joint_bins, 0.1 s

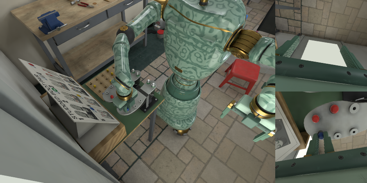R joints 96 -2 -86 51 120 -110 -5, 594 11 150, 0 0 -100, -100 -5 0, 14. L joints 151 77 -122 111 153 -129 80, 407 412 307, 0 0 -100, 0 100 0, 110. Torso joints 268. Base. Camera 804 332 830, -38 -43 -82, -73 69 -2

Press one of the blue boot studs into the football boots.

127 127 128 125 126 129 126 0 127 127 128 127 128 129 127 255 128 128 128 128
